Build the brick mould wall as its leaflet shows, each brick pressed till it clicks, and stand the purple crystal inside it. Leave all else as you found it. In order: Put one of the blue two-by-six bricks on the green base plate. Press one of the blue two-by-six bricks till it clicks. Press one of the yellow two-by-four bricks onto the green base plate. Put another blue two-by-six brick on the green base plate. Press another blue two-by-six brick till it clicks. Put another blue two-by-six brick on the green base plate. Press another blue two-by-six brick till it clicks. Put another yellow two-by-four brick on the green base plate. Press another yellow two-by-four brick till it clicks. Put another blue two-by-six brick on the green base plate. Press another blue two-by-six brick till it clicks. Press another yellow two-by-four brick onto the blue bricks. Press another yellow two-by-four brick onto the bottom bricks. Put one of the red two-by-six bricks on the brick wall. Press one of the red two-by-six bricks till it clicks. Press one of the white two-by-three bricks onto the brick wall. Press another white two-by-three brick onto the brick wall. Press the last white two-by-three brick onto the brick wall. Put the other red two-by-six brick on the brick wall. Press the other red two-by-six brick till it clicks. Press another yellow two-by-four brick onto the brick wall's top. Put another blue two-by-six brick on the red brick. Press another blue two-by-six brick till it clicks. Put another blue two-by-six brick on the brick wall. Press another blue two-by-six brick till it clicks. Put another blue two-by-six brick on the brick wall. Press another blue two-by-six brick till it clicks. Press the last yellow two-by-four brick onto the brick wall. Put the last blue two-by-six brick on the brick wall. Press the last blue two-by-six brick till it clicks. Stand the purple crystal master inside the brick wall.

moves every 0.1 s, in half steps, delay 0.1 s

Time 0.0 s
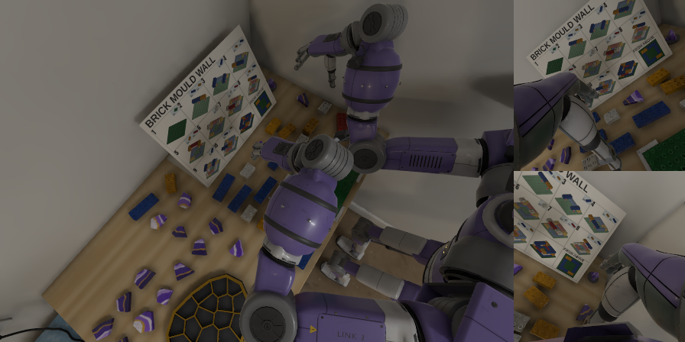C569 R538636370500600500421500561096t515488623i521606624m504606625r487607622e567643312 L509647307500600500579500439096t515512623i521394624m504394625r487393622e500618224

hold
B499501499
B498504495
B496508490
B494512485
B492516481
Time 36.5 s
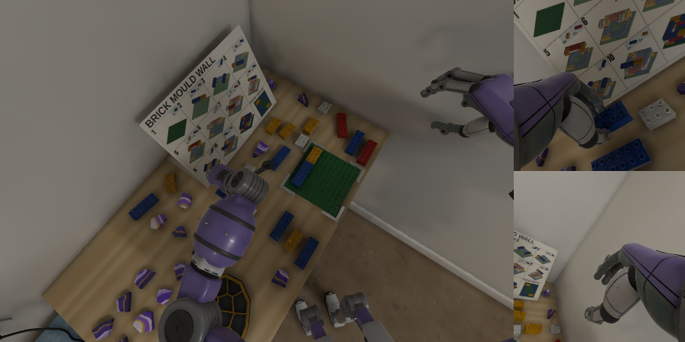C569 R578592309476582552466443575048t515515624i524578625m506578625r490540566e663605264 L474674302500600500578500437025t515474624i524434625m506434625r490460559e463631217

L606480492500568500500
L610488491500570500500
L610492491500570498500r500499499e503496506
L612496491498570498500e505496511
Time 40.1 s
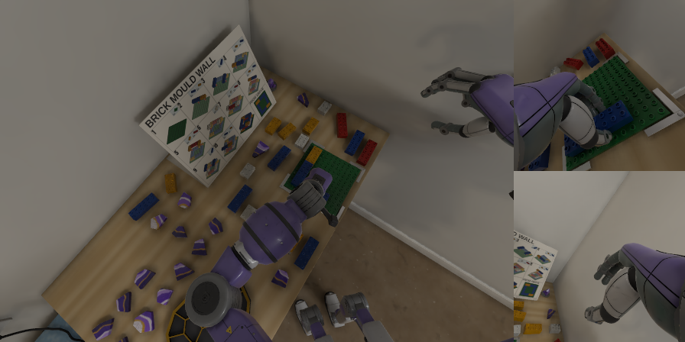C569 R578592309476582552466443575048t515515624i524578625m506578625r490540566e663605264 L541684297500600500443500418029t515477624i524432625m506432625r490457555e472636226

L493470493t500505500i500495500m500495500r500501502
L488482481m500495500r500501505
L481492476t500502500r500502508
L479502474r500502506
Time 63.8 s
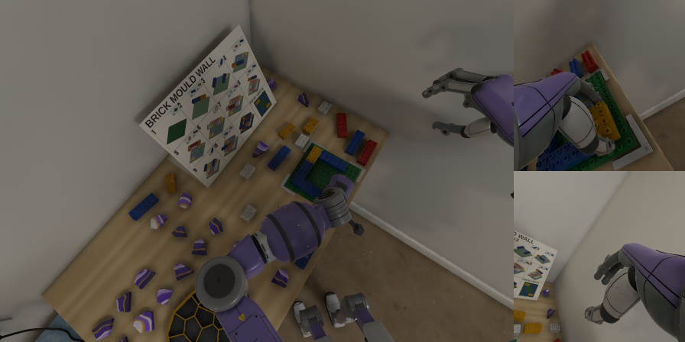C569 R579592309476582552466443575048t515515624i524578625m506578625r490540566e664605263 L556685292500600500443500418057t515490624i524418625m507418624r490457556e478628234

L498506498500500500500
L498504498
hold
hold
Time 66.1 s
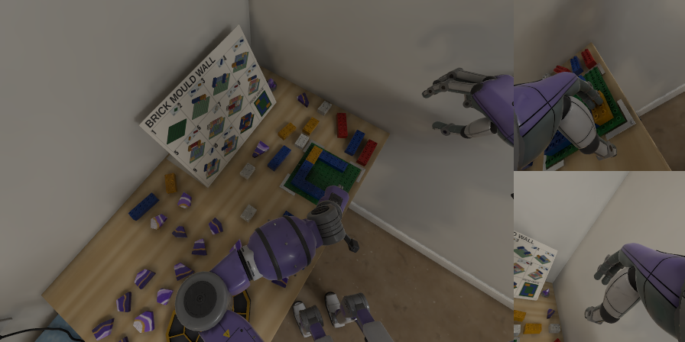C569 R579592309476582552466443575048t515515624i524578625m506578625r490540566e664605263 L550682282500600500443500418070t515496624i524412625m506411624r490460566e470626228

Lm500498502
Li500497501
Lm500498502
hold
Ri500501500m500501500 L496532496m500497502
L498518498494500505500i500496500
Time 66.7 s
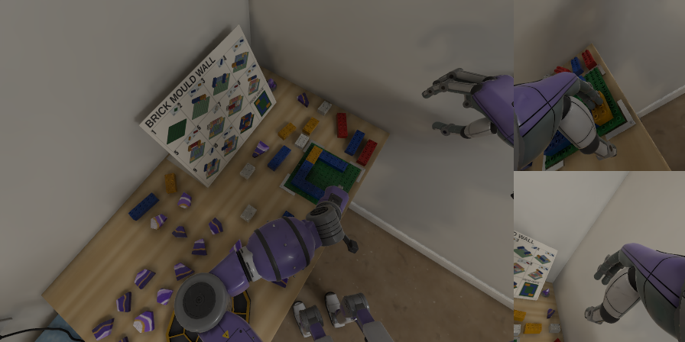C569 R579592309476582552466443575048t515515624i524578625m506578625r490540566e664605263 L550682282501600501443501418070t515496624i524412625m506411625r490460566e470626227

R496500502 L500498500498500500500m500497502
R484490486496496498500 L500470502498500500500i500496500m500497502e498478504
R470484463489492495500 L498442502498498500500e497460506
R451498439483486492500 L490412501500496500500i500501500m500501499e492444501
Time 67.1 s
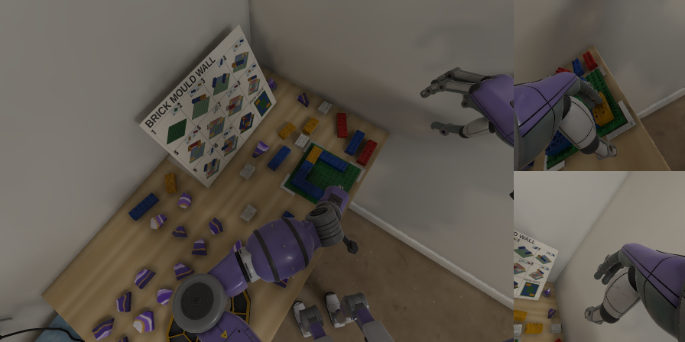C569 R576591307476583550464445575049t515515624i524579625m506579625r490540566e661603265 L550677283501600502443502418073t515496624i524408625m506408627r490460566e469622227

R433518421479482488500 L480392500500494500500i500503500m500502499
R426538414478480486500 L466384502502490500500m500502499
R428552414478480484500 L454386503504484498500
R430562419478480484500 L440392505506478495500
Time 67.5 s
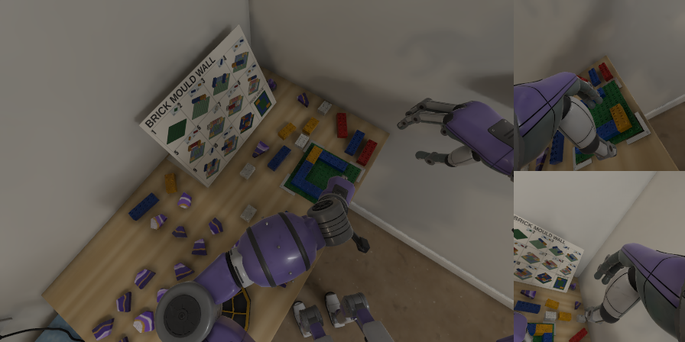C569 R564595292477591536452458577049t515515624i524579625m506579625r490540566e651599269 L546658283502600503447503415071t515496624i524410625m506409626r490460566e466613225

R430570419480480486500e434500522 L428396504507474495500
R433578423482482486500e436506520 L414406506510472497500
R439582427482484486500 L406414507512468497500
R442590432482484486500 L400426508512466497500
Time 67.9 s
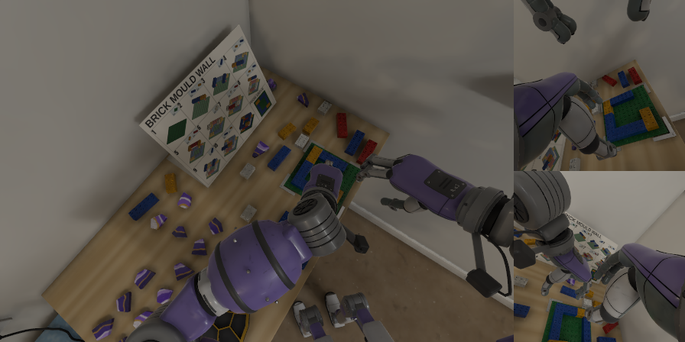C569 R550609274484597520438474574049t515515624i524579625m506579625r490540566e637599274 L531636284504600509463510407071t515496624i524410625m506410626r490460566e459604215

R446594438484484488500 L396438506512464497500e475486440
R451602443487486489500 L392452506514462498500e477490440
R456606449489488489500 L396468508514462500500e482496448
R460614454491490491500 L410492506512468501500
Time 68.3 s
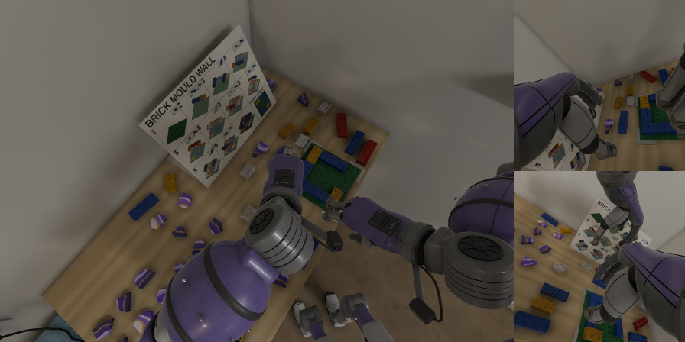C569 R538633259493600507427490568049t515515624i524579625m506579625r490540566e620609277 L506621286502598521493521402071t515496624i524410625m506410626r490460566e453601199

R465616462493492493500 L434512506508478501500
R474618469493492493500e471564493 L466514502504488502500
R479620474495494494500e481564492
R488608485498496498500e493560489
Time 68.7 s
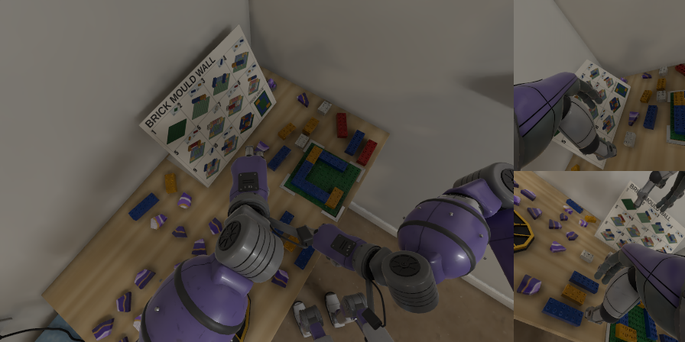C569 R531655251499600501423498564049t515515624i524579625m506579625r490540566e614620276 L495622287499597526506526404071t515496624i524410625m506410626r490460566e451603194

R493598489498498498500e501558490
R498576496e505546489 L500500502
R498558498e505534491
R500532500
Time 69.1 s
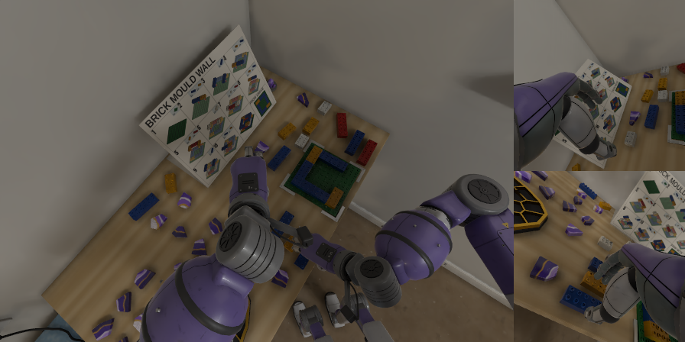C569 R530675249500600500422500563049t515515624i524579625m506579625r490540566e613631274 L495622287498597526506526404071t515496624i524410625m506410626r490460566e451603194

R500512500
hold
hold
R500498500500498500500
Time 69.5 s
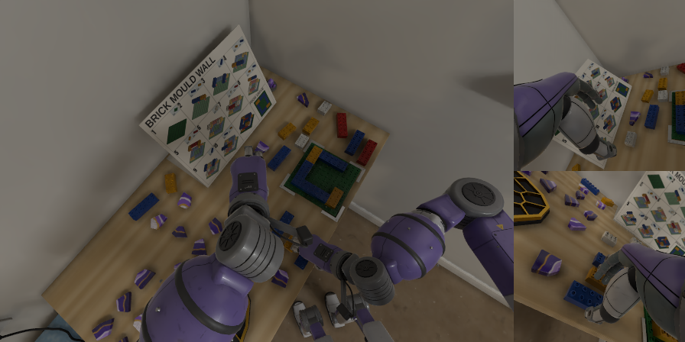C569 R529680249500600500422500563049t515515624i524579625m506579625r490540566e613634273 L495622287498597526506526404071t515496624i524410625m506410626r490460566e451603194

hold
R502508500500496500500t500505500i500495500m500495500
R506522499500492500500
R508530499500492500500t500505500i500495500m500495500
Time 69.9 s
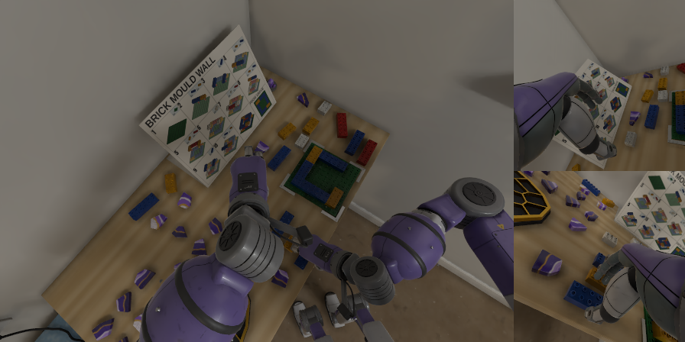C569 R529680249500600500421500562047t515516624i524578625m506578625r490540566e614634273 L495622287498597526506526404071t515496624i524410625m506410626r490460566e451603194

R504530498t500504500i500495500m500495500
R500522500500498500500t500504500i500495500m500495500
R500512500t500504500i500495500m500495500
Rt500504500i500495500m500495500
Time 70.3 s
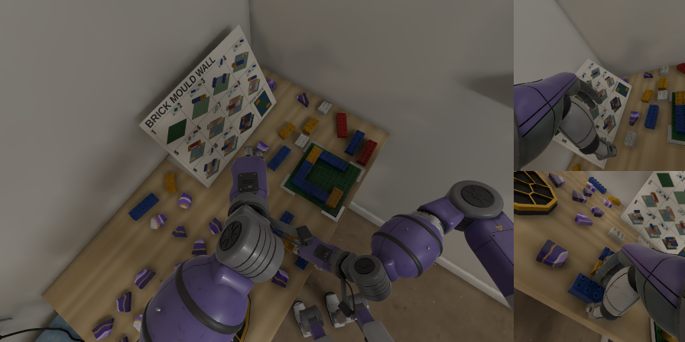C569 R530686248500600500419500558034t515522624i524571625m506571625r490540566e616637273 L495622287498597526506526404071t515496624i524410625m506410626r490460566e451603194

Rt500504500i500495500m500495500
Rt500501500i500499500m500499500
Rt501514496i499494498m500494497r500500498
Rt502528491i498487496m499488495r500500497
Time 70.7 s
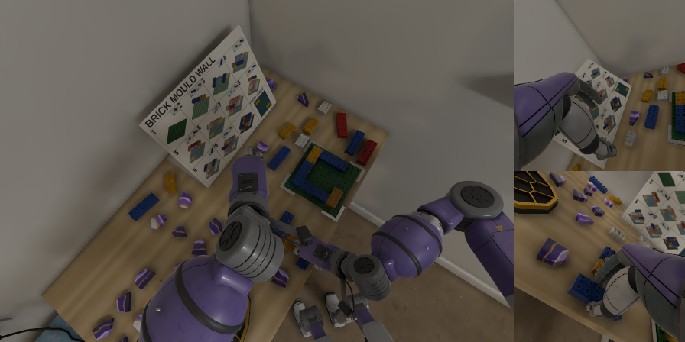C569 R530686249500600500419500558029t515523625i524567626m506567626r490540566e616637273 L495622287498597526506526404071t515496624i524410625m506410626r490460566e451603194

Rt504536486i497482494m499483493r500500497
Rm499483493r500500497
R500486500t504535486i498481494m500482493r500500497
R500460500r500500497
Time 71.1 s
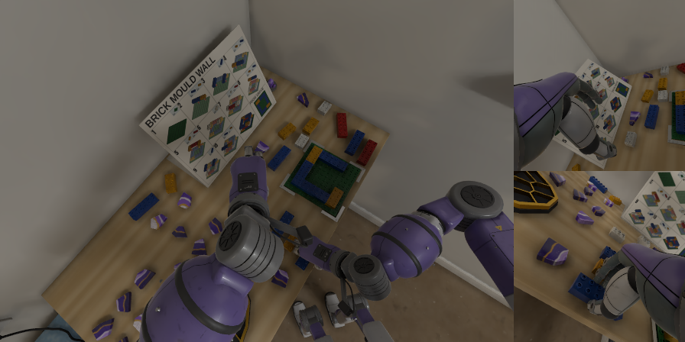C569 R531686249500600500419500558025t516526624i523567625m506566625r490540562e616637273 L495622287498597526506526404071t515496624i524410625m506410626r490460566e451603194

R510440517r500500497e512458513
R528434547e546446517
R549444575m498482492r500501497e580450511
R559464592500498500500e599464501
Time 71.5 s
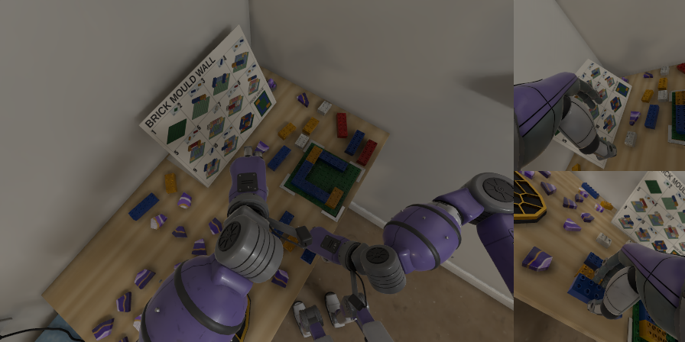C569 R536673257500600500419500558025t515526624i525566625m507566625r490541558e625627275 L494622287498597526506526404071t515496624i524410625m506410626r490460566e451603194

R564478601e604472490
R567488605r500501499e599476483
R566494603e586482478
R567502605500498500500e576486475
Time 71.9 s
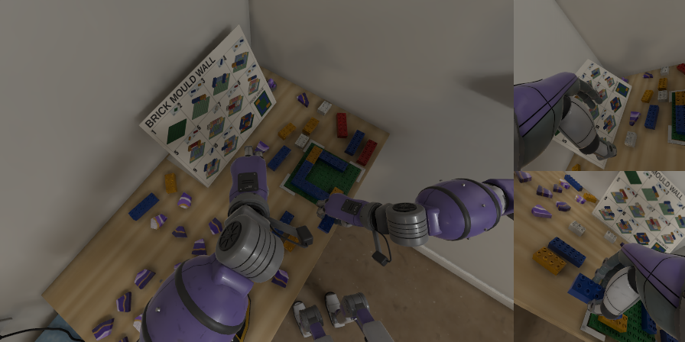C569 R548669276500600500418500557025t515526624i525566625m507566625r490542556e641623273 L495622287498597526506526404071t515496624i524410625m506410626r490460566e451603195

R566508603
R564514603
R559526594
R549538575
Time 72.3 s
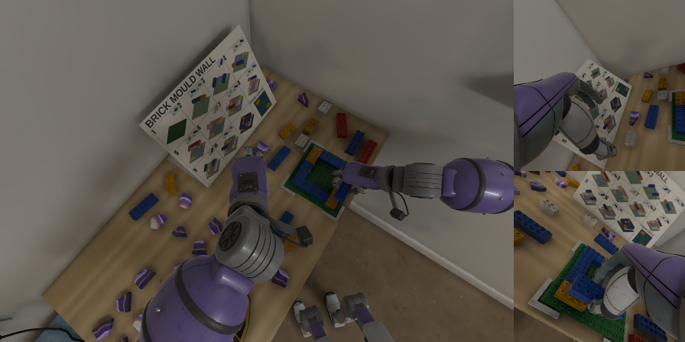C569 R563672300500600500418500557025t515526624i525566625m507566625r490542556e656622268 L495622287498597526506526404071t515496624i524410625m506410626r490460566e451603194

R534546550502500500500
R515550522
R502538504
R500518498
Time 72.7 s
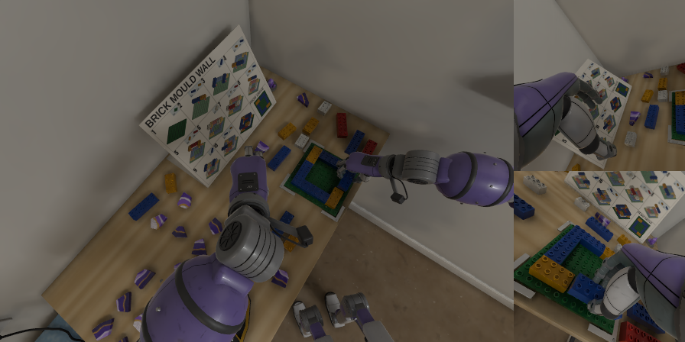C569 R568681307500600500417500556025t515526624i525566625m507566625r490542556e657625266 L495622287498597526506526404071t515496624i524410625m506410626r490460566e451603194

hold
R500500500
hold
R496502500
R494504499502502502500
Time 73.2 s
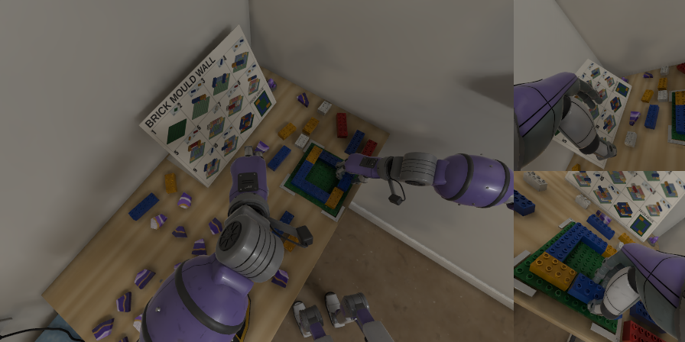C569 R568682307500600500418500557025t515526624i525566625m507566625r490542556e657626266 L495622287498597526506526404071t515496624i524410625m506410626r490460566e451603195

R494504499
R496504500
R498506500
R500506500e498496502
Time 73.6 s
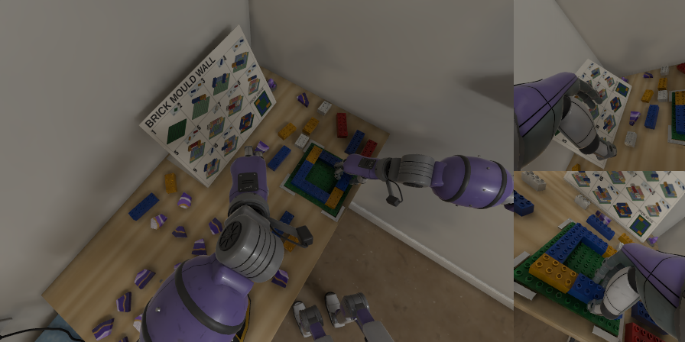C569 R567683307499600501418499557025t515526624i525566625m507566625r490542556e657627266 L495622287498597526506526404071t515496624i524410625m506410626r490460566e451603195

R500508500
R502516500498500500500
L500500500
R500508500
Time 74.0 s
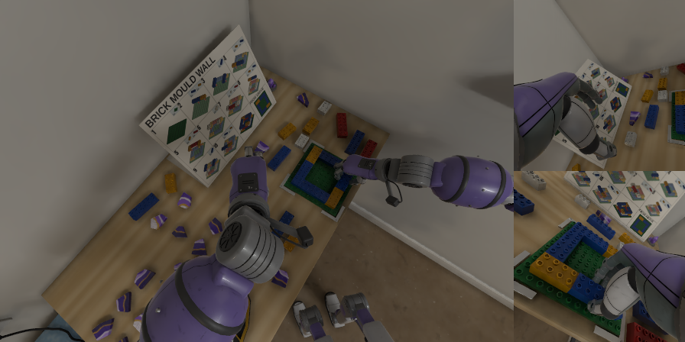C569 R567684307499600501418498557025t515526624i525566625m507566625r490542556e657626266 L495622287498597526506526404071t515496624i524410625m506410626r490460566e451603195

R500506500t505536485r500501500
R500506500500500500500
hold
hold
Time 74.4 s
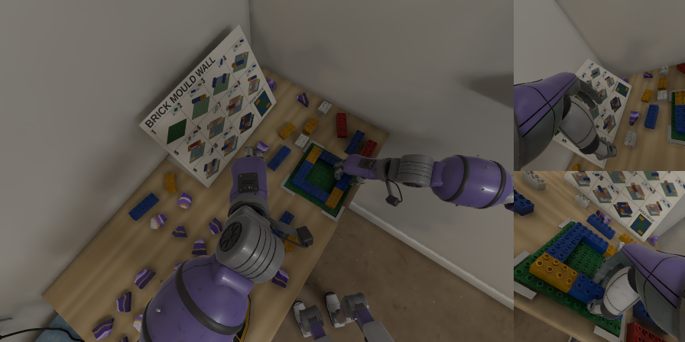C569 R567684307499600501418498557025t516526624i525566625m507566625r490543556e657626266 L495622287498597526506526404071t515496624i524410625m506410626r490460566e451603194

R500504500t502519495i498491498m499491497
R500500500t500499500i500499500m500499500
Ri500501500m500501500
R500498500t500499500i500501500m500501500
R500486500t500499500i500502500m500502500
R502472500t500498500i500503500m500503500
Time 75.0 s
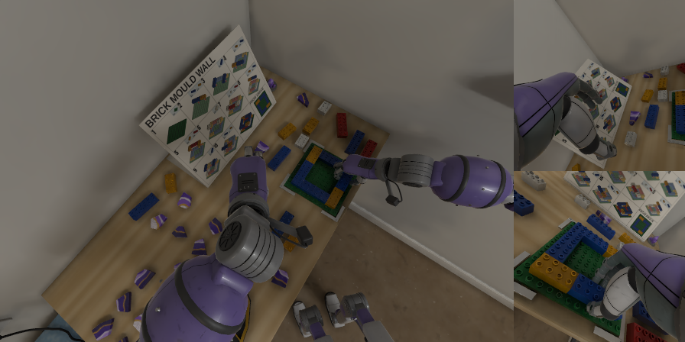C569 R567683307499600501418499557030t515523624i525568626m507568626r490543556e657626266 L495622287498597526506526404071t515496624i524410625m506410626r490460566e451603194

R510470497t500495499i500506499m500506499r500498504
R519480492t500496500r500499505
R529494489498498498500t500498500i499503500m500503500r500499505
R531504488t500501500r500499505
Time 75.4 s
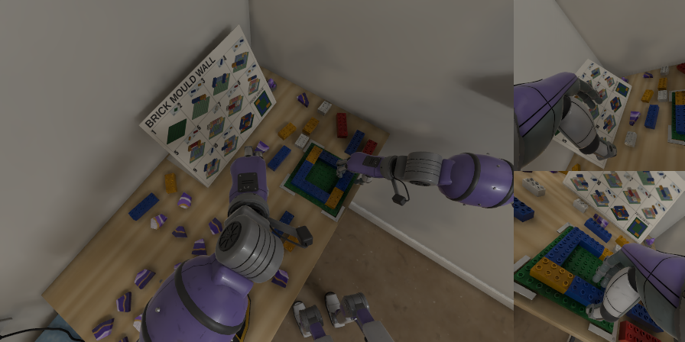C569 R569679306499600501418498557039t515519624i525573625m507573625r490542559e659624265 L495622287498597526506526404071t515496624i524410625m506410626r490460566e451603194

R521510492t500501500r500499504
R507514495r500499503
R502522498498500496500
R504532498495500494500r500500501
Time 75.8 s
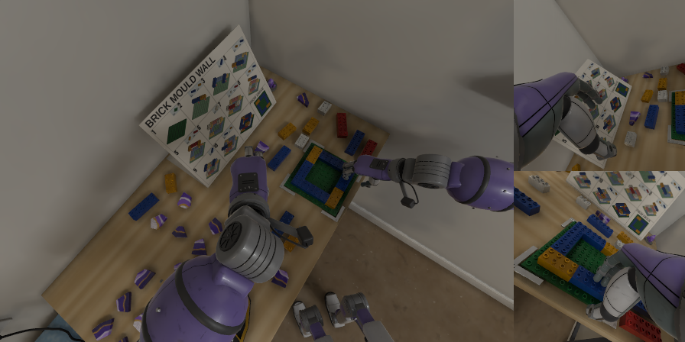C569 R573680304499600500418499557040t515519624i524574625m507574625r490541565e663624263 L495622287498597526506526404071t515496624i524410625m506410626r490460566e451603194

R506540497493500493500r500500501
R509550495493502491500e489508505
R511550495i501504501m500503502
R511546495493500491500i501506501m500504503
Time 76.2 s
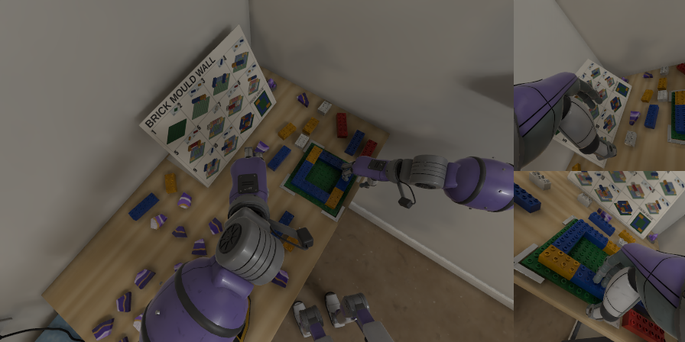C569 R573682304500600500418500557036t515519624i523570624m506571623r490540566e662624264 L495622287498597526506526404071t515496624i524410625m506410626r490460566e451603194

Ri501506502m500505504
Ri501507502m499505504
Ri501507502m499506505
Ri501508502
R510542497t500497500i501512502m500511505
R504522498495500494500t500494500i501517501m499516504
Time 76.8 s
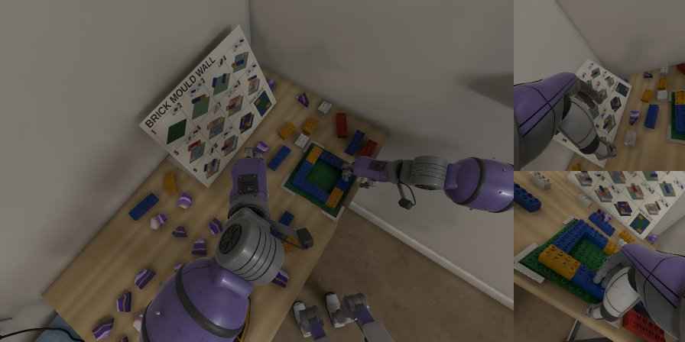C569 R573682304500600501417499556037t515519624i523571625m506571623r490540566e662624264 L495622286498597526506526404071t515496624i524410625m506410626r490460566e451603194

R500500500498500500500i501518501m499517504
R500474498i501518500m500517503
R501450490500500500500i501516500m500515503
R517438458500502498500i500502500m501503500
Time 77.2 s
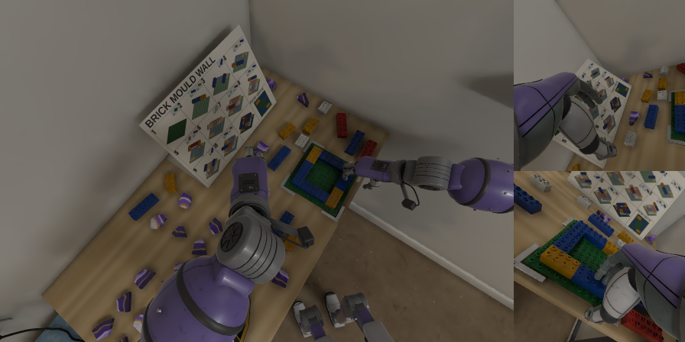C569 R574679304499600501417499556056t515514624i524585626m505584627r490540566e664624263 L495622287498597526506526404071t515496624i524410625m506410626r490460566e451604195

R540442427i500492500m501493498
R551460405498504498500i500490500m500491498e565476450
R553480399498504500500m500493498e564480442
R546506410498504500500
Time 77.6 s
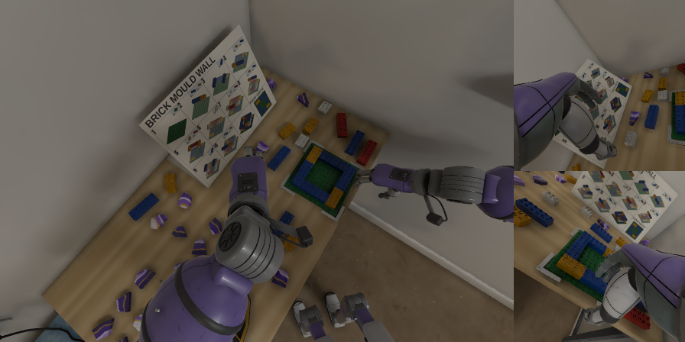C569 R580668291499600501418499558055t515513624i524583626m506583626r490540566e673619256 L495622287498597526506526404071t515496624i524410625m506410626r490460566e451603194

R534524432
R519520459
hold
hold
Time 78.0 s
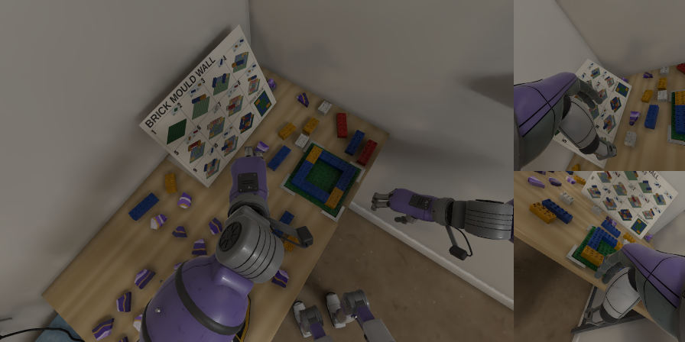C569 R588670275499600501419499559052t515513624i524581626m506580625r490540566e682618247 L495622287498597526506526404071t515496624i524410625m506410626r490460566e451603194

hold
hold
hold
B503502500
B512507501
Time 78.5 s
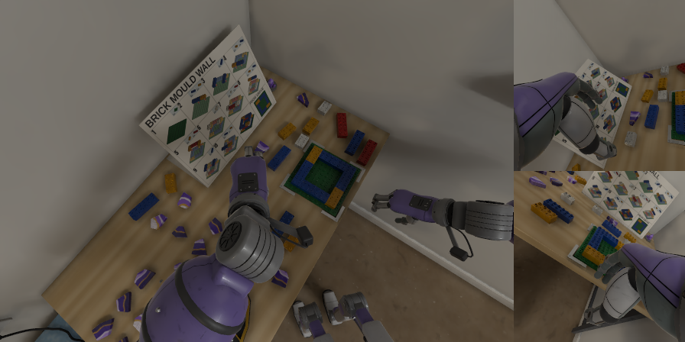C569 R588671276499600500419499559052t515513624i524581626m506580625r490540566e681618247 L495622287498597526506526404071t515496624i524410625m506410626r490460566e451603195

B524515501
B535522501
B543527502
B550531503
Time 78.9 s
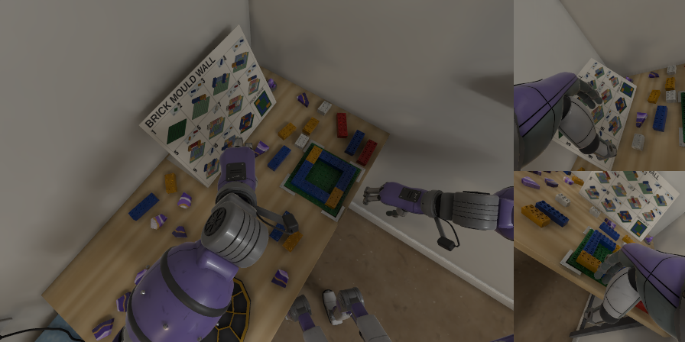C569 R578670285499600500419499559052t515513624i524581626m506580625r490540566e670618258 L485622296498597526507526404071t515496624i524410625m506410626r490460566e439603205

B552532502
B551532502
B546529502
B540525502
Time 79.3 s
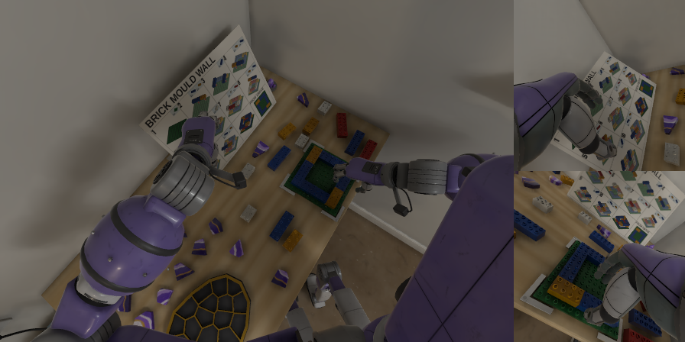C569 R561671301500600500419500558052t515513624i524581626m506580625r490540566e655618272 L467622312498597526507526404071t515496624i524410625m506410626r490460566e425603218

B530519501
B518511501
hold
hold
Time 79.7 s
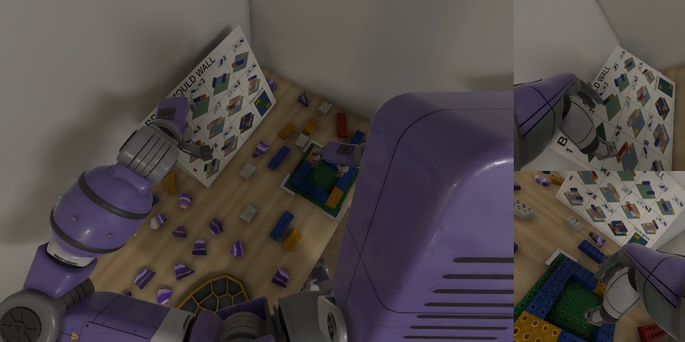C569 R548671312500600500419500558052t515513624i524581626m506580625r490540566e643618284 L455623323498597526508526404071t515496624i524410625m506410626r490460566e413603229

hold
hold
R498502502
hold
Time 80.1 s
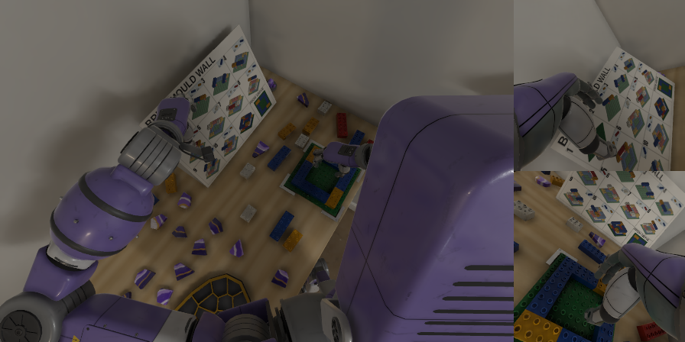C569 R549670311499600500419499558052t515513624i524581626m506580625r490540566e643618284 L456622321498597526508526404071t515496624i524410625m506410626r490460566e414603228

hold
hold
hold
R496482535i500498500m500499500
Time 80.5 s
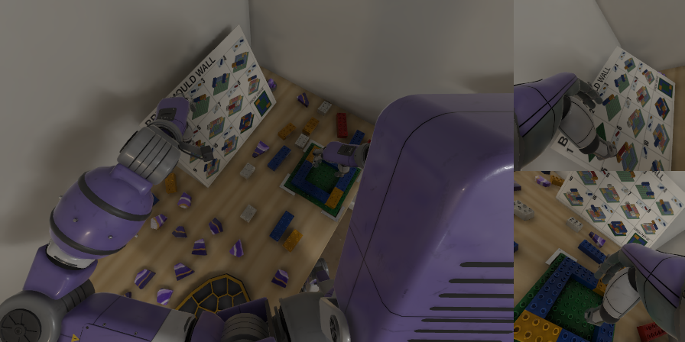C569 R549671311499600500419499558052t515513624i524581626m506580625r490540566e643618284 L456622322498597526508526404071t515496624i524410625m506410626r490460566e414603228

R492466573500502500500t500502500
R488474606t500508499i499495499m500496499r500500498
R486492624500504500500t500502500i499498500m500499500r499500500
R487510630t500499500i500501500r500500501e447506548
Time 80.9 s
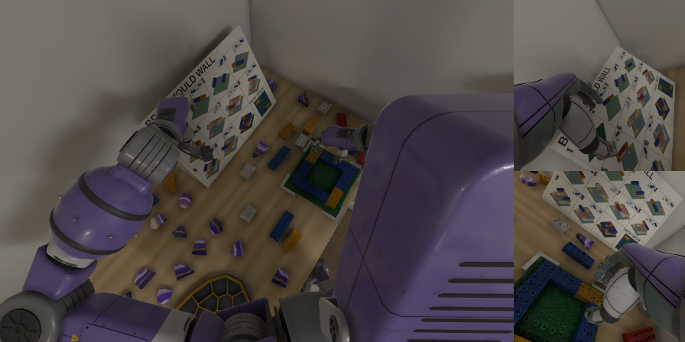C569 R547666328499600500419500559045t515518624i524577625m506577625r490540565e637618291 L456622322498597526508526404071t515496624i524410625m506410626r490460566e413603228

R489522628500504498500r500500501e447504546
R489538614
R491548594502502500500m500501500
R495552559
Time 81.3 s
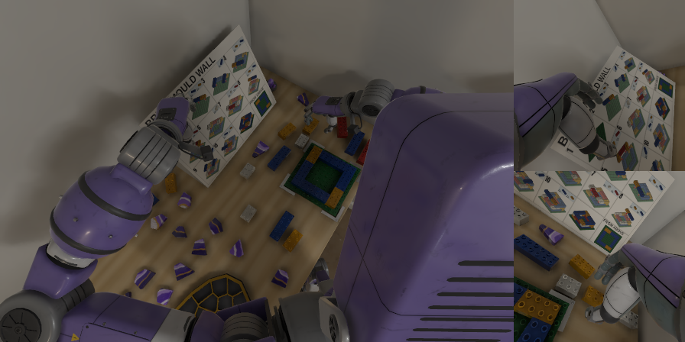C569 R545672354500600498420501561048t515515624i524579625m506578625r490540566e625620300 L456622322498597526508526404071t515496624i524410625m506410626r490460566e414603228

R497550530
R499532510
R500512504502502500500
R500502500
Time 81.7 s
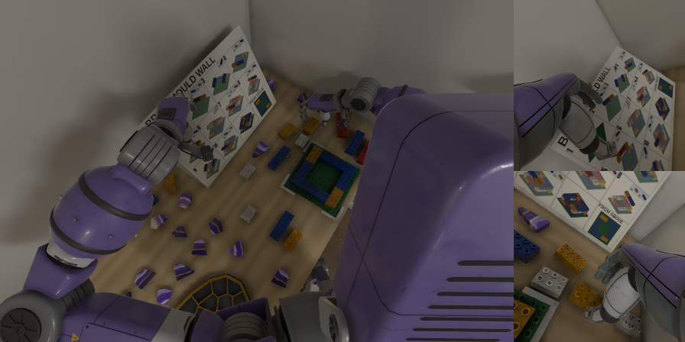C569 R544679360500600499421500561049t515515624i524579625m506579625r490540566e623623301 L456622322498597526508526404071t515496624i524410625m506410626r490460566e414603228

hold
hold
hold
R502516500t500505500i500495500m500495500
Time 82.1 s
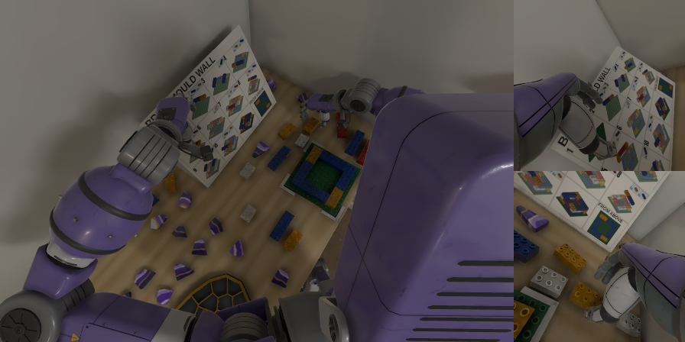C569 R544680360500600500421500562049t515515624i524579625m506579625r490540566e623623301 L456622322498597526508526404071t515496624i524410625m506410626r490460566e413603228

R502530500500502500500
R502532500i500495500m500495500
R500526502t500504500i500495500m500495500
R500518500i500495500m500496500
